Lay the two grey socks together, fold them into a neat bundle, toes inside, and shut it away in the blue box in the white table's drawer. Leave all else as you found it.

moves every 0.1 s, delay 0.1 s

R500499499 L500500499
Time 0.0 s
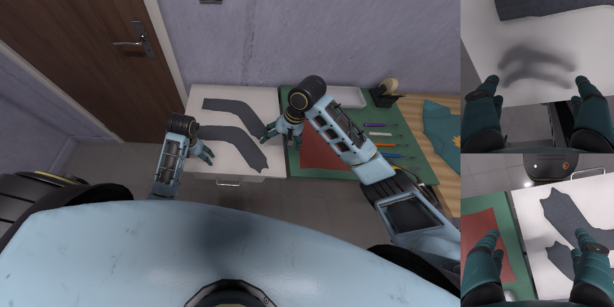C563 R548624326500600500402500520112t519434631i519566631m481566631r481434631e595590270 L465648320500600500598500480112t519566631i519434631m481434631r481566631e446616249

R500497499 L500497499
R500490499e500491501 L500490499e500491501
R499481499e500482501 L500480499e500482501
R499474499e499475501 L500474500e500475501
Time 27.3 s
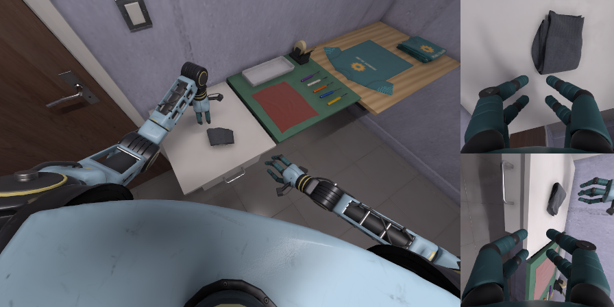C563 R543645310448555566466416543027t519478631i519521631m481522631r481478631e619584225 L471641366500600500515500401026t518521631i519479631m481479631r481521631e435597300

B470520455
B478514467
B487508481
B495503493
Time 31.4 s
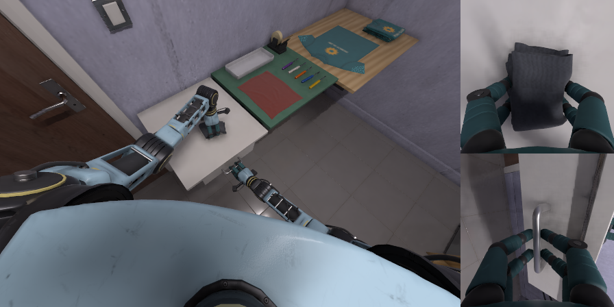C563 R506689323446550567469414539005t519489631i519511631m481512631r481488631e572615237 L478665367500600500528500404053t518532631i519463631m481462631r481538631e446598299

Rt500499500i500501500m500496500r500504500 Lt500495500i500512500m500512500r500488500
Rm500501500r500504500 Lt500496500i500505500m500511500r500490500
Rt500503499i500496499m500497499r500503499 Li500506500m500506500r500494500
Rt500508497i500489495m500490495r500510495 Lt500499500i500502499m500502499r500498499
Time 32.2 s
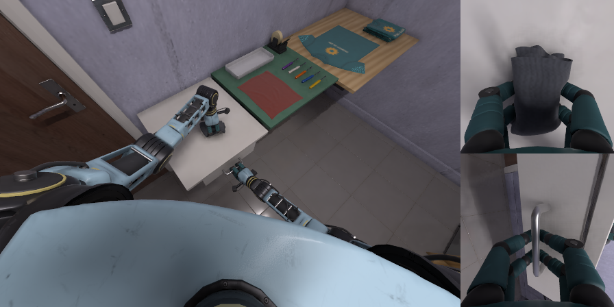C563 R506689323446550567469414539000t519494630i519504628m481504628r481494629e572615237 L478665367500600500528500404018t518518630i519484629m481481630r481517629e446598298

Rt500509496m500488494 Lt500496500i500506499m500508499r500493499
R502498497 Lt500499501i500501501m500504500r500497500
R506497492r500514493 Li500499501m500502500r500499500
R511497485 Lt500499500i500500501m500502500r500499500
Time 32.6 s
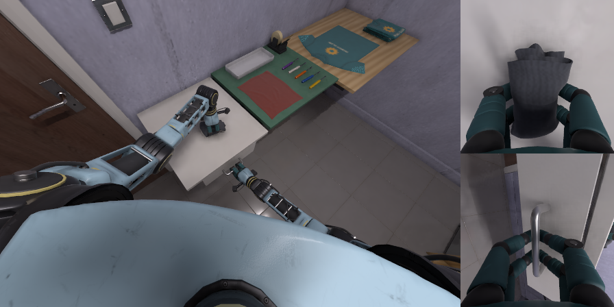C563 R506689323446550567469414539000t519494630i519503628m481504628r481494629e572615237 L478665367500600500528500404011t518515630i519487629m481484630r481515629e446598298

R517498477 L501498499t500499500i500499501m500501500
R523498471 L501495498t500500501m500501500r500499500
R528498464t500510495 L500487498i500499500m500501500r500500501
R532498459 L500477497m500501500
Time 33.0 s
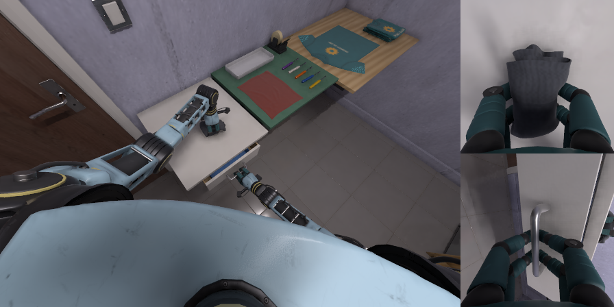C563 R512689315446550567468414539000t519494630i519503628m481503628r481494630e576614231 L478664367500600500528500404014t518516631i519485630m481483630r481516630e446598298

R535498455 L501467495500499500500
R536498454 L502462490500498500500i500501500
R535498455r500515492 L505466477500494500500m500501500
R533498458i500489494 L508473464500491500500
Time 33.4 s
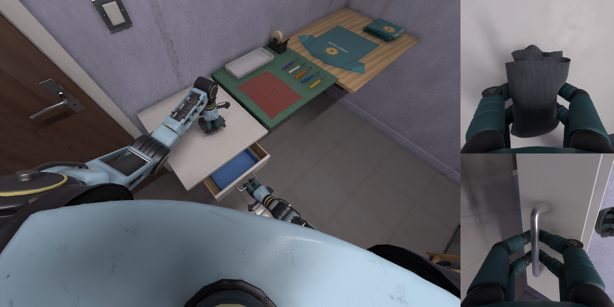C563 R524689300446551567468414539000t519494630i519503628m481503628r481494630e585610218 L478653365500600500529500404016t518516631i519484630m481482631r481518631e443599297

R529498462 L510484457500489500500
R526498466 L511492457499489500500
R522498472 L510497462499490500500
R517498477 L508498469499492500500
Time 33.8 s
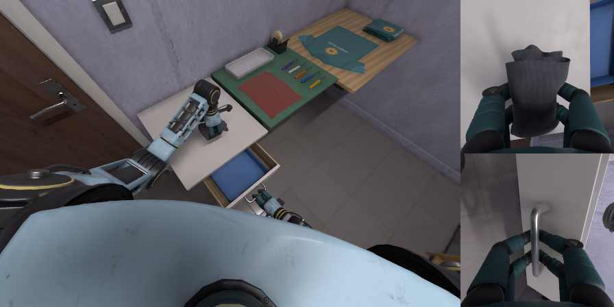C563 R534689288446550567469414539000t519494630i519503628m481503628r481494630e592605209 L482647352500600501541501409016t518516631i519484631m481481631r481517631e440605290

R511498486 L504499480499495500500
hold
Ri500488494r500516492
hold
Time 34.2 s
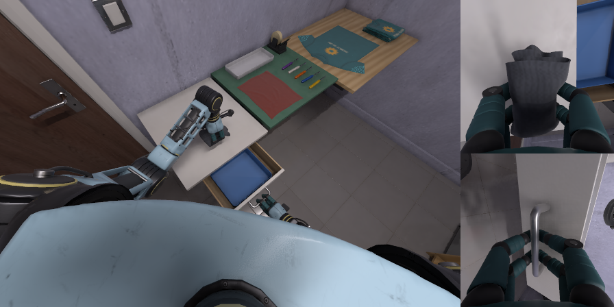C563 R538689284446550568469413539000t519494630i519503628m481503628r481494630e594603206 L483647345500600500546500411016t518516631i519484631m481481631r481517631e440608285

hold
Rt500511495
Rt500499501i500503502m500503502r500501500
Rt500504499i500496499m500496499r500507497 Li500501500
Rt500509496i500489495m500489495r500515493
R500499499t500507497i500491496m500491496r500511495 L503499495500499500500
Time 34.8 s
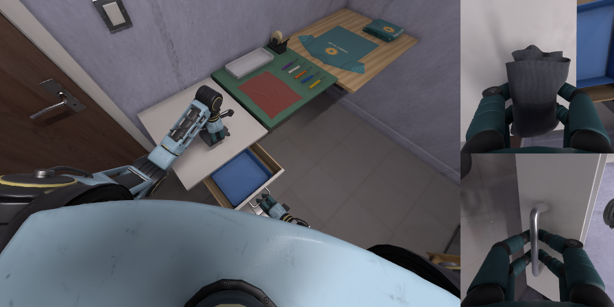C563 R538689284446550568469413539000t519492631i519505629m481505630r481492631e594602206 L483647345500600500546500411016t518516631i519484631m481481631r481517631e440608285

Rt500501499i500499499m500499499r500502499 L513501484500497500500
Rt500490500i500512501m500513501r500490500 L524502472500495500500e508507487
Rt500485500i500518501m500518501r500485500 L534504462500494500500
Rt500486500i500517501m500517501r500486500 L539504457500493500500
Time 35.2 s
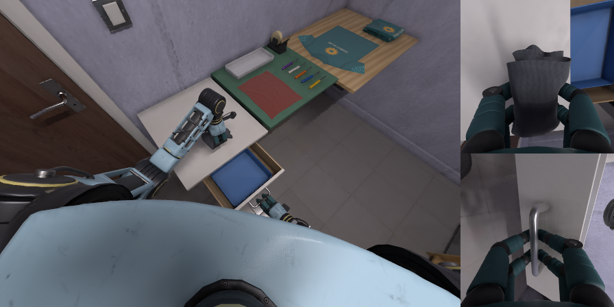C563 R538689284446550568469413539000t519490631i519506629m481506629r481490631e594602205 L488648341500600500549500413016t518516631i519483631m481481631r481517631e441609282

Rt500492500i500511501m500511501r500491500 L541505454500492499500
L542506453500492499500
Rr500499500 L541510453500492500500
L538519457499493500500
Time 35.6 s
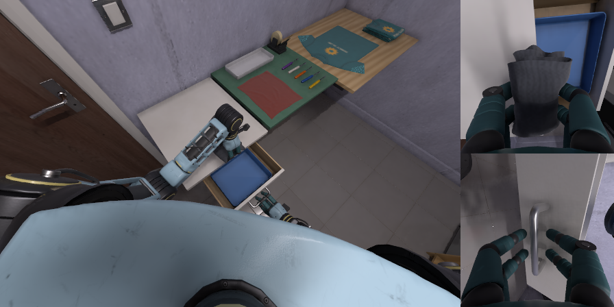C563 R538689284446550568469413539029t519477631i519521631m481522631r481477631e594602206 L502650326500600500556500417016t518516631i519483631m481481631r481517631e448612274

Ri500501500 L530533466499494500500
L521546476
L510556487500498499500
L503559494e499501495
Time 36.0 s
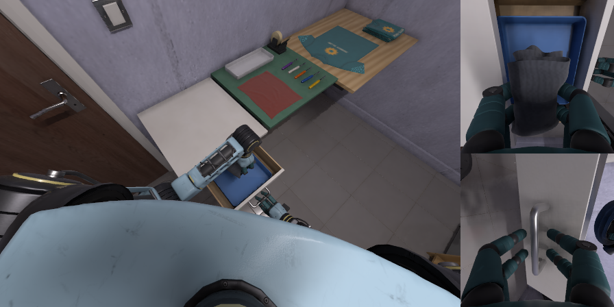C563 R538689284446550568469413539030t519477631i519522631m481523631r481477631e594602206 L513660314499600500562500422016t518516631i519484631m481481631r481517631e454614267

L499558498e499500500
L498553500
L498546500
L498538500
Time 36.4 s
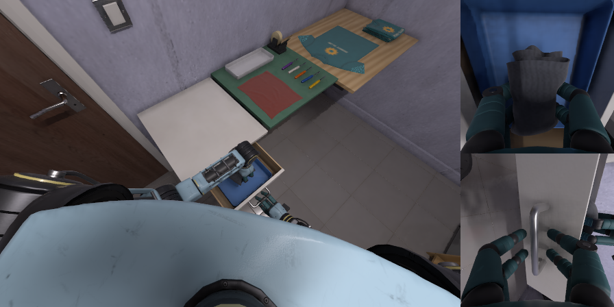C563 R538689284446550567469414539030t519477631i519523631m481523631r481477631e594602206 L515680312499600499563500422016t518516631i519484631m481481631r481517631e455614266

L498529500
L498521500
hold
L499504500
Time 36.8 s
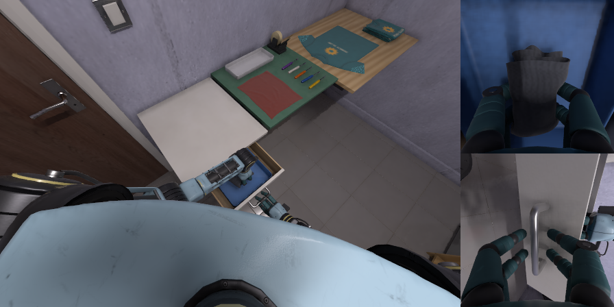C563 R538689284446550568469413539030t519477631i519523631m481523631r481477631e594602206 L515692312500600499563500422016t518516631i519484631m481481631r481517631e457613267

hold
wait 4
L498499500
hold
hold
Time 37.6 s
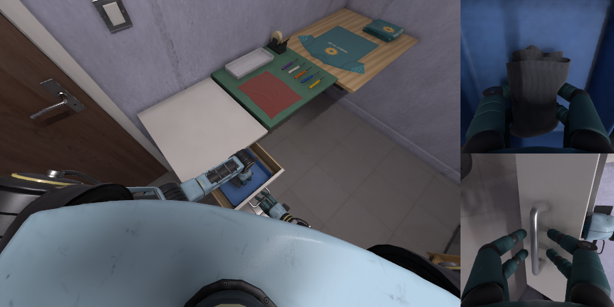C563 R538689284446550568469413539030t519477631i519523631m481523631r481477631e594602206 L515693312500600500563499422016t518516631i519484631m481481631r481517631e457613268

hold
L499500500t500502500i500499500m500499500r500501500
L499500500501500500500t500516503i500484503m500485503r500515503
Lt500536502i500465502m500466502r500535502
L499499499t500542499i500458499m500460499r500541499
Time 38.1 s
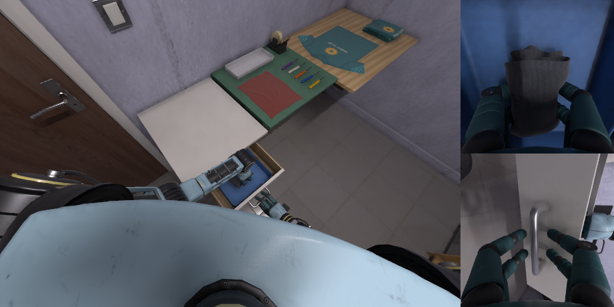C563 R538689284446550568469413539030t519477631i519523631m481523631r481477631e594602206 L514693312500600500563500422032t518524633i519476633m481475633r481524633e457613268

L499498499r500532497
L499495499m500483497
L499486499
L499474500
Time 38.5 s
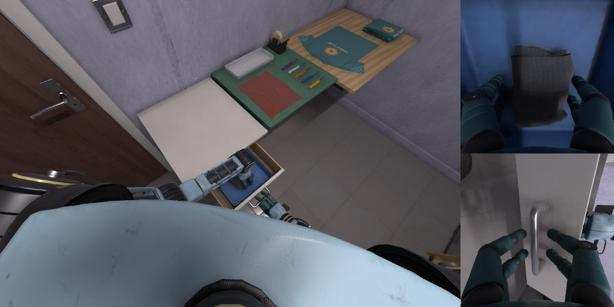C563 R538689284446550568469413539030t519477631i519523631m481523631r481477631e594602206 L514692312500600500563500422104t518561631i519440631m481440631r481560631e457613267

L499460500i500498500
L499450499
L499442499e493501500
L499439499
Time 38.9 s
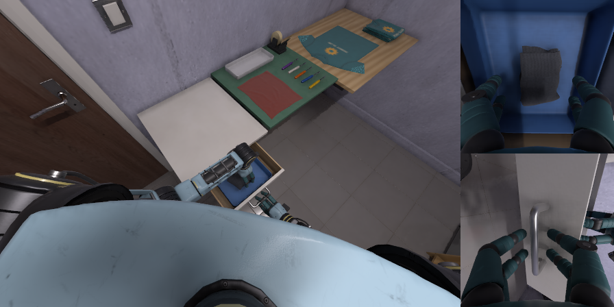C563 R538689284446550568469413539030t519477631i519523631m481523631r481477631e594602206 L514678312501600501563500422107t518561631i519438631m481439631r481562631e454614265

L500441499
L499448499
L499465499
hold
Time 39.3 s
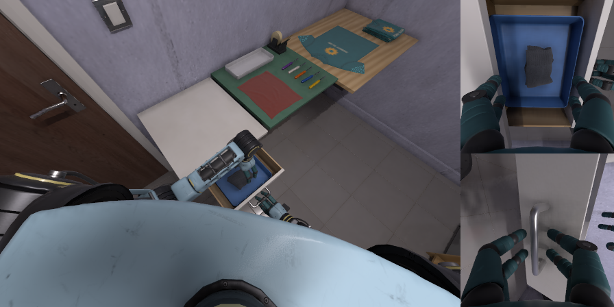C563 R538689284446550568469413539030t519477631i519523631m481523631r481477631e594602206 L514658312501600501563500422107t518561631i519438631m481439631r481562631e453614266

hold
hold
hold
R493500506 L499488500
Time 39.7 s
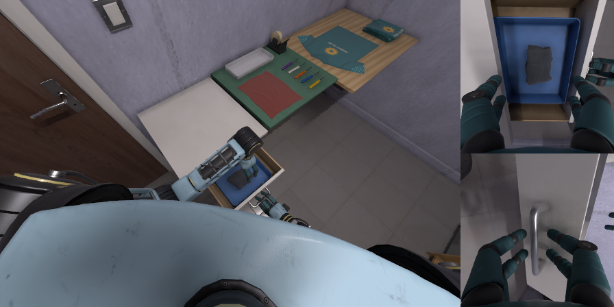C563 R538689284446550568469413539030t519477631i519523631m481523631r481477631e594602206 L514656312500600500563500422107t518561631i519438631m481439631r481562631e454614266

R487500515 L498477500
R479499525 L491469502
R473499532 L481471504
R468499539m500502501 L467479507
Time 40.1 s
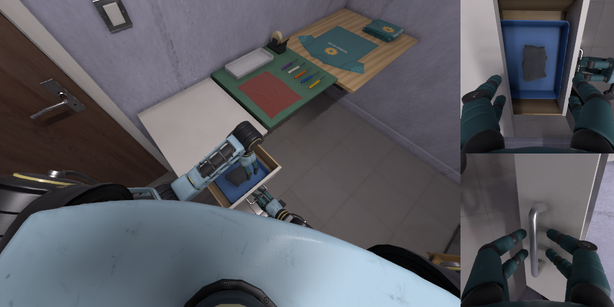C563 R533689290446550568469413539029t519476631i519522630m481521630r481477631e592604209 L513648313501600501563500422107t518561631i519438631m481439631r481562631e454614267

R464499543i500502501m500503501 L458489509
R462499545i500503501 L452495510e468502501
R462499546m500504501 L451498511
R464499544i500504501 L451498511
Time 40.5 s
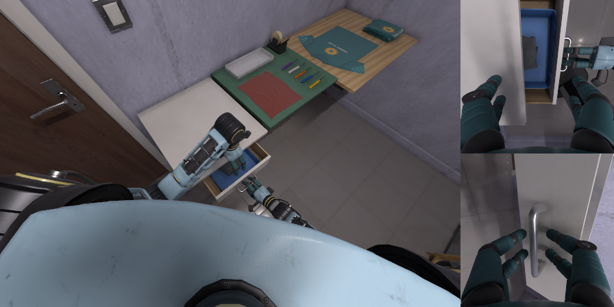C563 R521689304446550568469413539029t519476631i519521630m481521631r481477631e585610219 L499644316501600501563500422107t518562631i519438631m481439631r481562631e446615267

R467499540m500505501 L452498511
R471499534i500504501 L455498510
R475499529 L459499509
R480499523i500504501 L463499507
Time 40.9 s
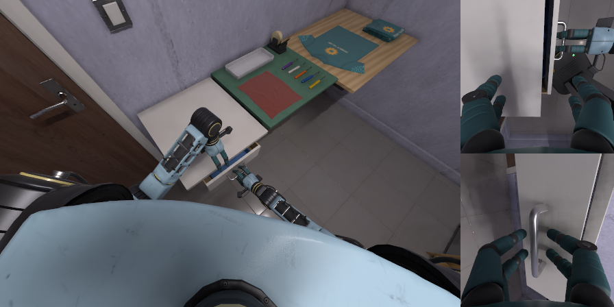C563 R510689318446550568469413539030t519476631i519522631m481522631r481477631e576614231 L483643319501600500563500422108t518562631i519438631m481439631r481562631e436614266

R485499518m500504501 L467499507
R490499512i500503501m500504501 L472498506
R493499508 L477499505500500501500
R495499505i500503501 L485499502
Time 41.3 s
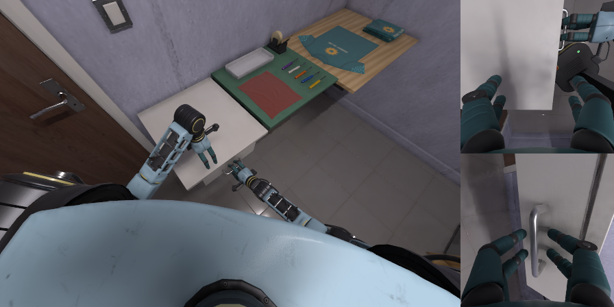C563 R505689324446550568469413539031t519476631i519524631m481523631r481477631e571615238 L471643322501600500563500422108t518562631i519438631m481439631r481562631e429613264

R496499504
R496500504
R496500505
hold
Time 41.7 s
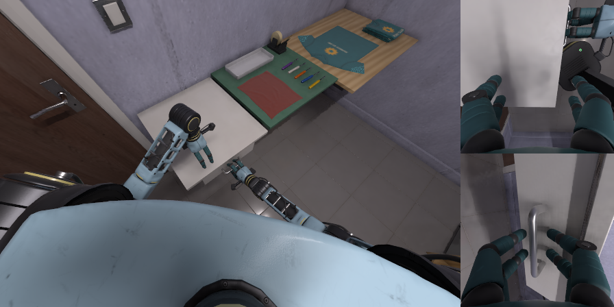C563 R504689326446550568469413539029t519476631i519522631m481522631r481477631e570615240 L468643323500600500563500422108t518562631i519438631m481439631r481562631e426613264

hold
R496501504i500505502m500506502
Ri500506502
Rm500507502
hold
Ri500507502m500508502
Ri500508503m500509503 L498501502
hold
Ri500509503
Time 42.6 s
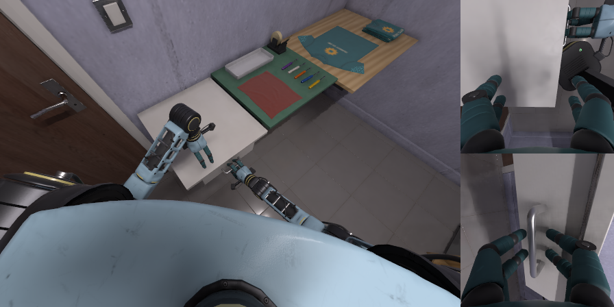C563 R504688326446549568469413538028t519476631i519521630m481521630r481477631e569615240 L468643323500600500563500422108t518562631i519438631m481439631r481562631e426613265

Rm500510502 L499501501
Ri500509502m500510502
hold
Ri500510502m500510502
R500497500m500511502
R506491491
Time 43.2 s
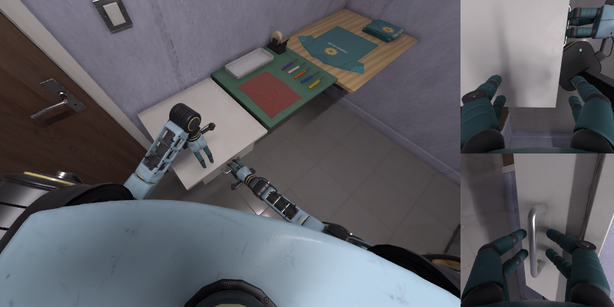C563 R504689326446549568469413539029t519476631i519522631m481522631r481477631e569615240 L468643323500600500563500422108t518562631i519438631m481439631r481562631e426613265

R514483482i500510502
R521479472i500506501
R524478468i500496499m500496499
R524479469500500500500i500493498m500492498
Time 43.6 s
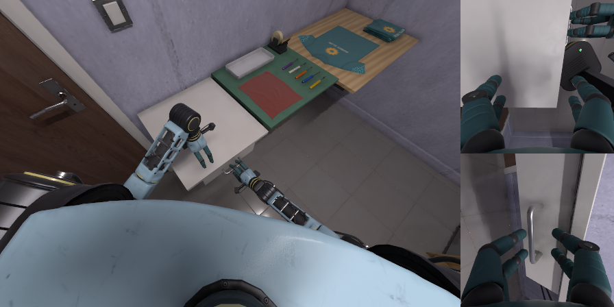C563 R510683319446551567468414540038t519476631i519531633m481532633r481477631e577614232 L469643323500600500563500422108t518562631i519438631m481439631r481562631e427613263

R521481473
R517484478i500496499
R512488484
R507493491
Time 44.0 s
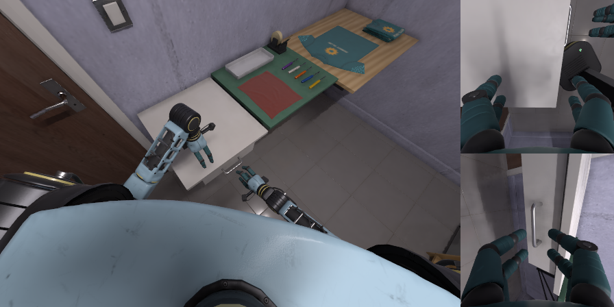C563 R516677310446551567468414540031t519476631i519524631m481524631r481477631e586611222 L469643323500600500563500422108t518562631i519438631m481439631r481562631e426613264

R503497495
hold
hold
hold
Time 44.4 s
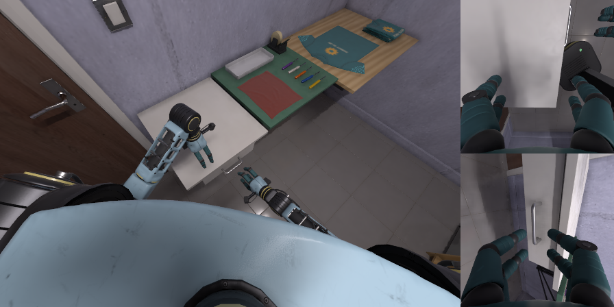C563 R518675309446551567468414540031t519476631i519523631m481524631r481477631e588609220 L469643323500600500563500422108t518562631i519438631m481439631r481562631e426613264

hold
hold
hold
hold
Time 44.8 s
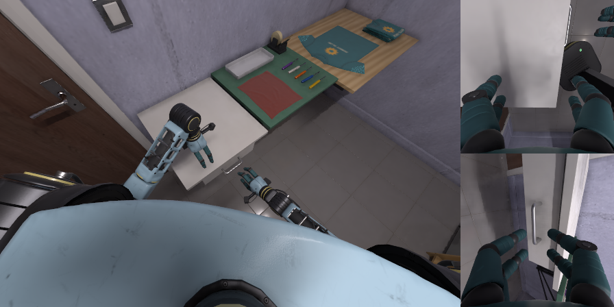C563 R518675309446551567469414539031t519476631i519523631m481524631r481477631e588609220 L469643323500600500563500422108t518562631i519438631m481439631r481562631e426613264

hold
hold
hold
hold
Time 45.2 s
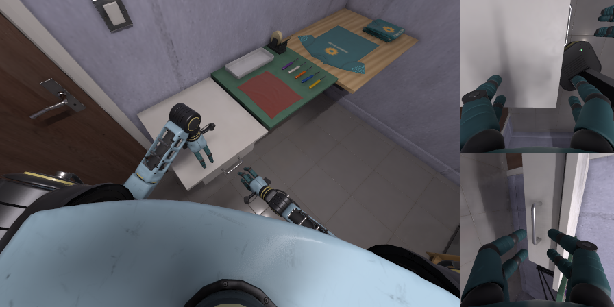C563 R518675309446551567469414540031t519476631i519523631m481524631r481477631e588609220 L469643323500600500563500422108t518562631i519438631m481439631r481562631e426613264

done
